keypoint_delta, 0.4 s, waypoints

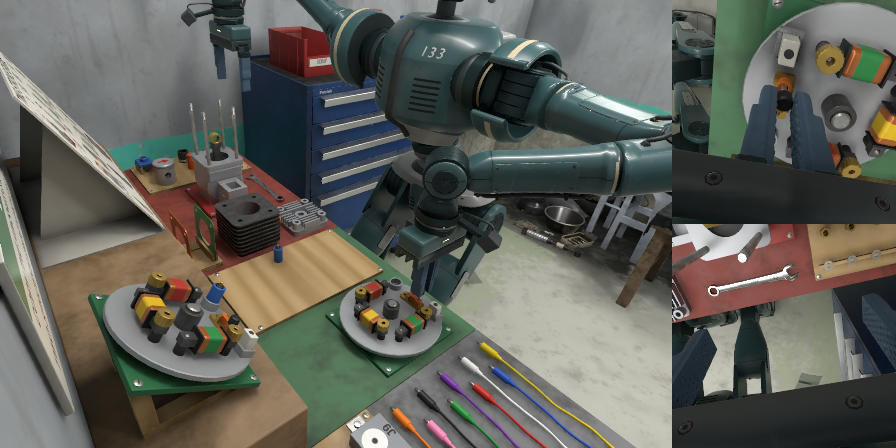R -227 266 1013, 0 100 0, -62 0 79, 110. L 169 460 535, 0 100 0, -78 0 -62, 12. Base. Camera 525, 3 54 84, 100 -5 0

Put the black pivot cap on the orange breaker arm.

R500500500 L500509499509499508490499493 B500500500
